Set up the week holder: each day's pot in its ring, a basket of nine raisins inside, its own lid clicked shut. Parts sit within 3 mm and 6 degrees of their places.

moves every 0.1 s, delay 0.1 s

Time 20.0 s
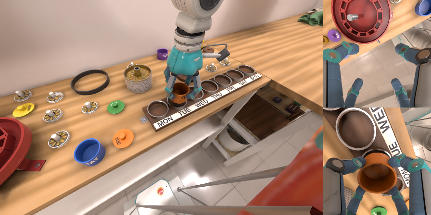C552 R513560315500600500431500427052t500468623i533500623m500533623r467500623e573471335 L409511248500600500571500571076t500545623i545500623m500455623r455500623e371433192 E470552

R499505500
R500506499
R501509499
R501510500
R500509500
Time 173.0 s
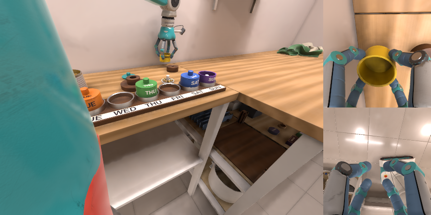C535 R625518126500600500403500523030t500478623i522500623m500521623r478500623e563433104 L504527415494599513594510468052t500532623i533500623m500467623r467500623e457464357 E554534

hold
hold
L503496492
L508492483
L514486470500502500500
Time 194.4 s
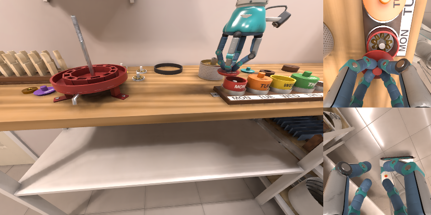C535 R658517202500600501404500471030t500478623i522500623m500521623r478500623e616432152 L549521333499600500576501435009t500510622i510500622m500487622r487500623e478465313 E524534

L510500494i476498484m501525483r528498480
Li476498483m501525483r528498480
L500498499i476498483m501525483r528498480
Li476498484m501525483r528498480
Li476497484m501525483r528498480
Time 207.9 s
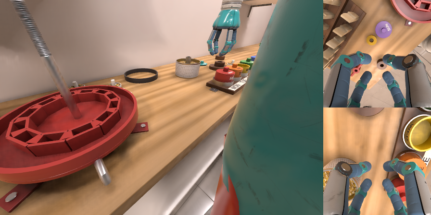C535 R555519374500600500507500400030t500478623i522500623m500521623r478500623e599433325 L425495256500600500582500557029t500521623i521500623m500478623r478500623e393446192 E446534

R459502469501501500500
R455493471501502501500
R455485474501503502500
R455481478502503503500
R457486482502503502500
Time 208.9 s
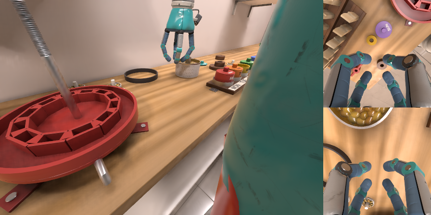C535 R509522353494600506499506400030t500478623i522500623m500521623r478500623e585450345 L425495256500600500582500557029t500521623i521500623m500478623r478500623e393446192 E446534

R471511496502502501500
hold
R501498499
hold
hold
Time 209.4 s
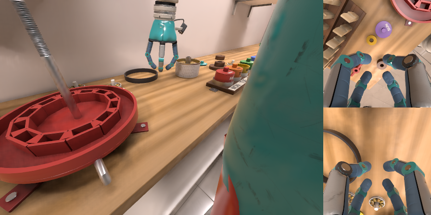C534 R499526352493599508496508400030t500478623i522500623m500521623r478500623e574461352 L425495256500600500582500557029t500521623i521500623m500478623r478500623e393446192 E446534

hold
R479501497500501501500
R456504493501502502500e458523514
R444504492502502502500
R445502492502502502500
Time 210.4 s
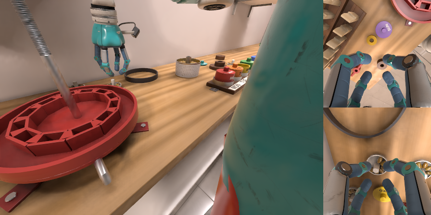C535 R458528346491599510493509401030t500478623i522500623m500521623r478500623e537476356 L425495256500600500582500557029t500521623i521500623m500478623r478500623e393446192 E446534

R448500491
R453500492
R459500493
R469499495
R478498496
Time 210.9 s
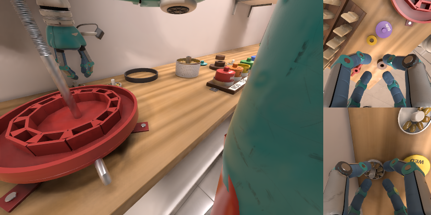C535 R432529342491599510493510401030t500478623i522500623m500521623r478500623e510478348 L425495256500600500582500557029t500521623i521500623m500478623r478500623e393446192 E446534

R489499497
hold
hold
R501498500
R501499500t500504500i497500501m500497501r505500500
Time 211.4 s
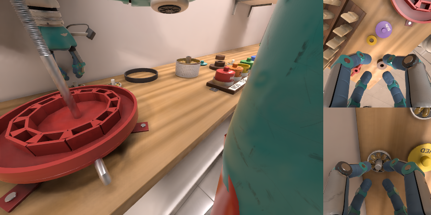C535 R428529341491599511493510401030t500478623i522500623m500521623r478500623e505478344 L425495256500600500582500557029t500521623i521500623m500478623r478500623e393446192 E446534

R500505501t500505500i496500501m500496501
R500512501t500505500i496500500m500495500r505500500
R500514501t500505500i494500500m500494500r506500500
R501511500t500505500i494500500m500494500r506500500
R501506499t500505500i494500500m500494500r506500500
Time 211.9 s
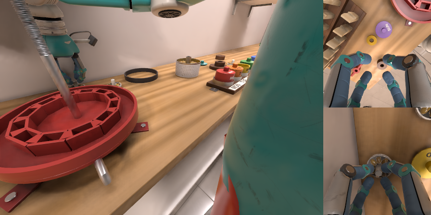C535 R428535342491599511493510401016t500486623i516500624m500515624r485500624e505481344 L425495256500600500582500557029t500521623i521500623m500478623r478500623e393446192 E446534

R501502499t500505500i494500500m500494500r506500500
Rt500505500i494500500m500493500r506500500
Rt500500499i494500499m500498499
Rt500504497i494500496m500493496r506500496
R501499500t500508495i488500493m500487492r512500492
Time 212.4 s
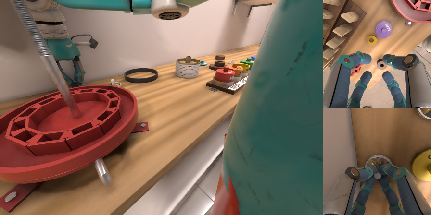C535 R428535342490599511493510401010t500489624i512500625m500512625r489500625e505481344 L425495256500600500582500557029t500521623i521500623m500478623r478500623e393446192 E446534

R502493500t500512493i483500489m500482489r518500488
R505486499t500512494
R518483496r516500490
R533485494
R546488493e539493520
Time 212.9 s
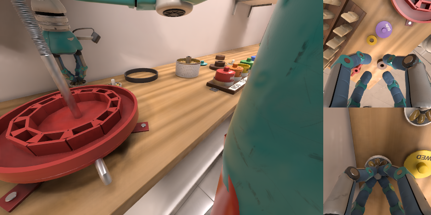C535 R433531341490599511493510401006t500491623i511500623m500510623r491500623e508480346 L425495256500600500582500557029t500521623i521500623m500478623r478500623e393446192 E446534

R552490492
R555493492
R556495494
R556495495
R556496496
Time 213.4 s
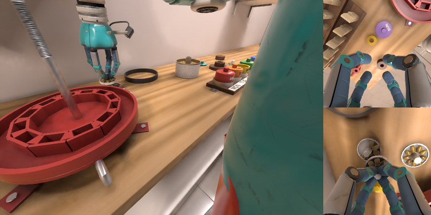C535 R461528337490599511493510401006t500491623i511500623m500510623r491500623e531477355 L425495256500600500582500557029t500521623i521500623m500478623r478500623e393446192 E446534

R555496497
R555496499
R555496502
R555495505
R554494508
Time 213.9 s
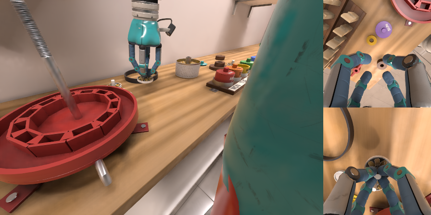C535 R490526337490599510493510401006t500491623i511500623m500510623r491500623e560469356 L425495256500600500582500557029t500521623i521500623m500478623r478500623e393446192 E446534

R553493512
R552492518
R550491522
R547490526
R545488530e525461460
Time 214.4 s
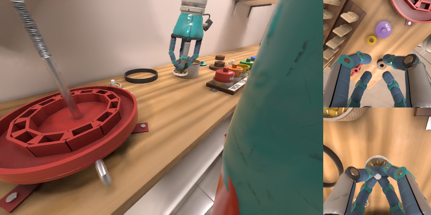C535 R518523346490599510493509401006t500491623i511500623m500511623r491500623e589446341 L425495256500600500582500557029t500521623i521500623m500478623r478500623e393446192 E446534

R543487533e519472465
R542486534
R544485531
R545485527
R548489522
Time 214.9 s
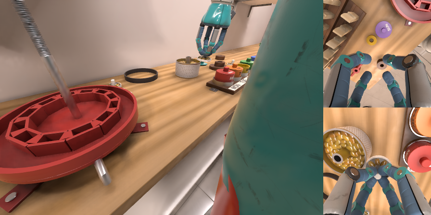C535 R541516363490599510492509401006t500491623i511500623m500510623r491500623e599430323 L425495256500600500582500557029t500521623i521500623m500478623r478500623e393446192 E446534

R552495517
R554501512
R553506508
R549509506t500510494i482500489m501482489r515500491
R543511505
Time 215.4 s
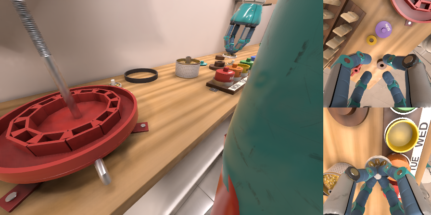C535 R569516370490599510492509401006t500491623i511500623m500510623r491500623e604426311 L425495256500600500582500557029t500521623i521500623m500478623r478500623e393446192 E446534

R532509504501500499500
R520505502
R509501501
R503500500500500500500
hold
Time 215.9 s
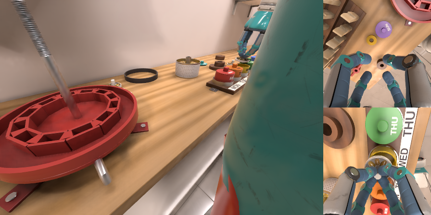C535 R581520372491599511493510401006t500491623i511500623m500510623r491500623e606427309 L425495256500600500582500557029t500521623i521500623m500478623r478500623e393446192 E446534

hold
hold
hold
R499498499
hold
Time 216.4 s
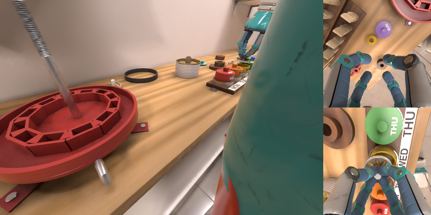C535 R581520372491599510493510401006t500491623i511500623m500510623r491500623e606427309 L425495256500600500582500557029t500521623i521500623m500478623r478500623e393446192 E446534

hold
hold
R502500498
R503502496500500501500
R503503496
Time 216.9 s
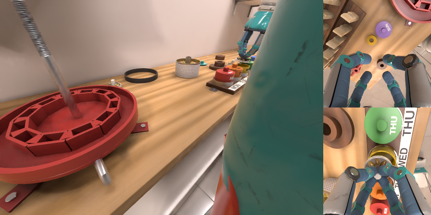C535 R581520371491599511493510401006t500491623i511500623m500510623r491500623e606427308 L425495256500600500582500557029t500521623i521500623m500478623r478500623e393446192 E446534

R502504498
R500507500m501482490r515500492
R500510500m501482490
R501512499m501482490
R501513499m501482489
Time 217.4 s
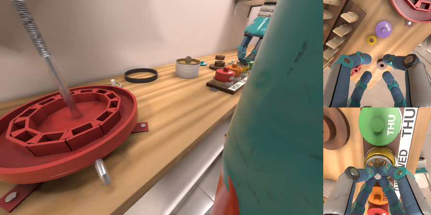C535 R582524370490599510492510401006t500491623i511500623m500510624r491500623e606428309 L425495256500600500582500557029t500521623i521500623m500478623r478500623e393446192 E446534

R500512500m501482489
R500510500m501482489
R500505500m501482489
Rm501482489
Rm501482489
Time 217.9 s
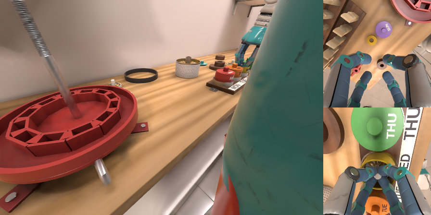C535 R581530370490599510493510401006t500491623i511500623m500510623r491500623e606430313 L425495256500600500582500557029t500521623i521500623m500478623r478500623e393446192 E446534

Rm501482489
Rt500508496i486500492m501486492r512500493
Rt500503499i495500498m500495498r504500498
R501499499500500499500t500499500i501500500m500501500r499500500
Rt500498500i502500500m500502500r498500500
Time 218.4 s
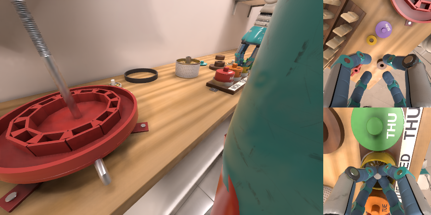C535 R581530370490599510493510401008t500490623i511500624m500511624r490500624e605430313 L425495256500600500582500557029t500521623i521500623m500478623r478500623e393446192 E446534

R500498500t500497500i503500500m500503500r497500500
R500497500t500496500i504500500m500504500r496500500
R501495500t500489499i512500499m500513499r488500499
R501490500t500491500i513500500
R499485500t500493500i513500500m500508500r492500500
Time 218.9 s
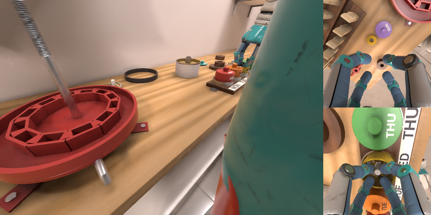C535 R582528370491599510493510401023t500481623i518500623m500518623r482500623e605429312 L425495256500600500582500557029t500521623i521500623m500478623r478500623e393446192 E446534

R492482498i505500500
R482481495499501500500i499500500
R469480492499501499500
R457479490498501499500
R450482488498501499500
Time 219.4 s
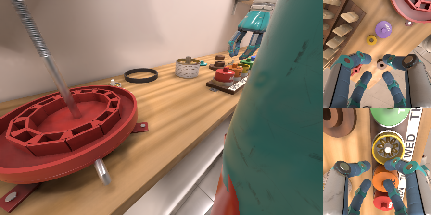C535 R571519368492599510492509401033t500477623i524500623m500524623r477500623e605426310 L425495256500600500582500557029t500521623i521500623m500478623r478500623e393446192 E446534

R449488487498501498500
R448495487498501498500
R447499487498502499500
R447503487498502499500
R448505486498502499500
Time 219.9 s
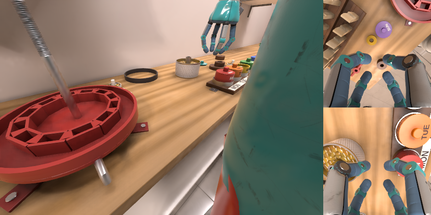C535 R543515362495600506490506401033t500477623i523500623m500524623r477500623e599428320 L425495256500600500582500557029t500521623i521500623m500478623r478500623e393446192 E446534

R448508486498502499500
R449509486498502499500
R449510486498501499500
R449511485498501499500
R449511485498502499500
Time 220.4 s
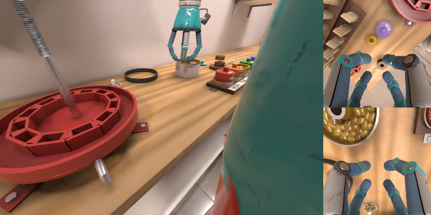C535 R515520354498600503487502401033t500477623i523500623m500524623r477500623e588446342 L425495256500600500582500557029t500521623i521500623m500478623r478500623e393446192 E446534

R452510486498502499500
R470506490
hold
R501499499
hold
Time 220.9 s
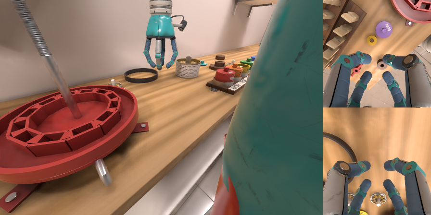C535 R499524350500600501485501401033t500477623i523500623m500524623r477500623e571464353 L425495256500600500582500557029t500521623i521500623m500478623r478500623e393446192 E446534

R497500499
R479503493
R460507487499500499500e456523511
R450508483e447525510
R449506482e445522505
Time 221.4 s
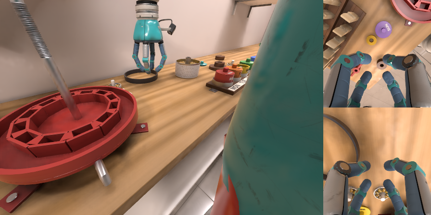C535 R488527346500600500485500401033t500477623i523500623m500524623r477500623e562470356 L425495256500600500582500557029t500521623i521500623m500478623r478500623e393447192 E446534

R450505480e447519501
R450503479
R450504478
R451503478
R455503479
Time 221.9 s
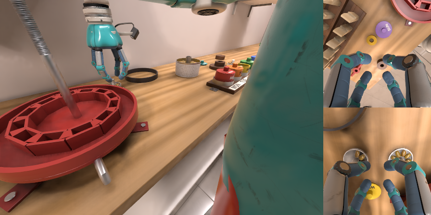C535 R460530335501600500485500401033t500477623i523500623m500524623r477500623e532478356 L425494256500600500582500557029t500521623i521500623m500478623r478500623e393446192 E446534

R460503481
R471502486
R482502491500500501500
R493500496
hold
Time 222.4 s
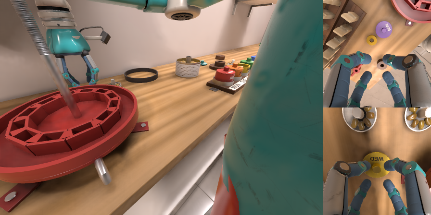C535 R444532328500600500485500401033t500477623i523500623m500524623r477500623e513481349 L425494256500600500582500557029t500521623i521500623m500478623r478500623e393446192 E446534

hold
hold
hold
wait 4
R501505500t500505500i496500500m500495500r505500500
R501512500
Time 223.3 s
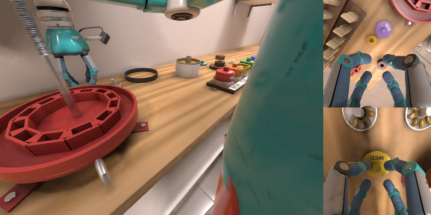C535 R444532328500600500485500401033t500477623i523500623m500524623r477500623e513482349 L425494256500600500582500557029t500521623i521500623m500478623r478500623e393446192 E446534

R500514499500501500500t500505500i495500500m500495500r505500500
R500510499t500505500i495500500m500494500r506500500
R501506499t500505500i495500500m500494500r506500500
R501503499t500505500i495500500m500494500r506500500
Rt500505500i495500500m500494500r506500500
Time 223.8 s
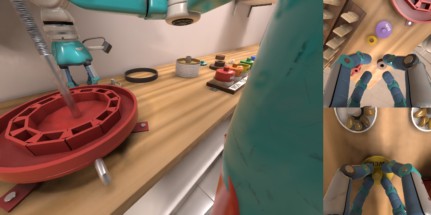C535 R444537328500600500484500401018t500485623i517500623m500516624r484500624e513485348 L425494256500600500582500557029t500521623i521500623m500478623r478500623e393446192 E446534

Rt500505500i495500500m500494500r506500500
R501500500t500501499i499500499m500498499r502500499
R501499500t500509495i487500493m500487492r513500492
R502494500t500517489i476500484m500476483r524500483
R505486501t500522485i470500478m500469477r530500477
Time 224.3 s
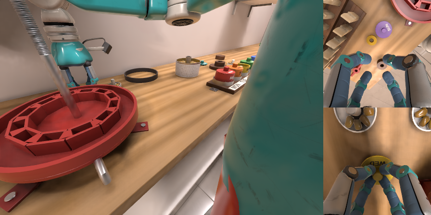C535 R444537328500600500485500401011t500488623i514500623m500512623r489500623e513485348 L425494256500600500582500557029t500521623i521500623m500478623r478500623e393446192 E446534

R517480506500502500500m500471478
R530480511500506500500r528500479
R542484517500510500500
R549489520500512500500
R551492521500514500500
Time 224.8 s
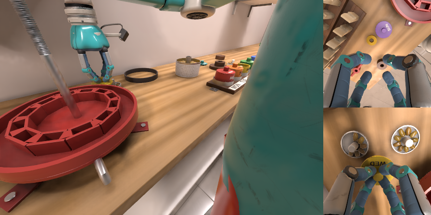C535 R458529334500600500474500403009t500489622i513500622m500512623r490500622e524481353 L425494256500600500582500557029t500521623i521500623m500478623r478500623e393446192 E446534

R551493521500515500500
R551493522500515499500e555481505
R551493522500516499500
R550492523500516500500
R549490524500516500500
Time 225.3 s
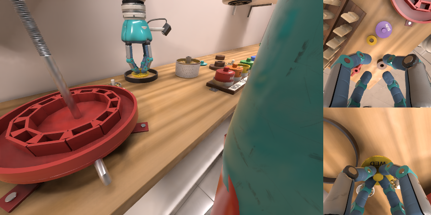C535 R485526346500600500448500414009t500489622i513500622m500512623r490500622e554473357 L425495256500600500582500557029t500521623i521500623m500478623r478500623e393446192 E446534

R548487525500517500500
R547485525500518499500
R546482525500517499500
R546481525500517500500
R547481524500518500500
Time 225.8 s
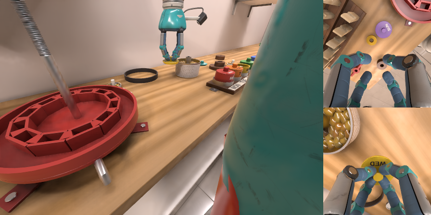C535 R510519359500600500424500435009t500489622i513500622m500512623r490500622e579457350 L425495256500600500582500557029t500521623i521500623m500478623r478500623e393446192 E446534

R548482522500518500500
R549484518500517500500
R551487515500517499500
R553491511500517499500
R554495508500516500500
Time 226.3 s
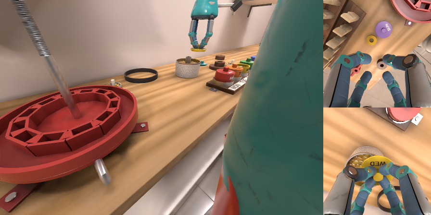C535 R537511369500600500407500463009t500489622i513500622m500512623r490500622e593436333 L425495256500600500582500557029t500521623i521500623m500478623r478500623e393446192 E446534

R555499505500516500500e512479470
R556502503500516500500
R555505501500515500500
R553509499500514499500
R548514498500513499500
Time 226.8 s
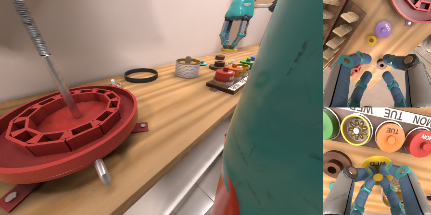C535 R566513371500600500400500491009t500489622i513500622m500512623r490500622e599425318 L425495256500600500582500557029t500521623i521500623m500478623r478500623e393446192 E446534

R542517498500511500500i470500478m501471479
R527516498500507500500m501471479
R513513499500504500500m501471479
R504507500m501471479
R501502500m501471479
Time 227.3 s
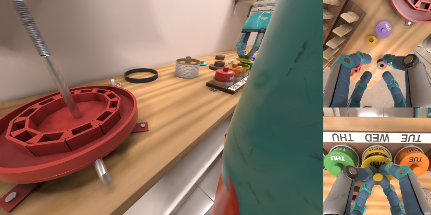C535 R582521370500600500400500506009t500489622i513500622m500512623r490500622e600425315 L425495256500600500582500557029t500521623i521500623m500478623r478500623e393446192 E446534

Rm502471479
Rm502471479
Rm502471479
Rm502471479
Rm502471479
Rm502471479
Rm502471479r527500480
R500499500m502471479
Rm502471479
Rm502471479
R500502500t501520487m502471479
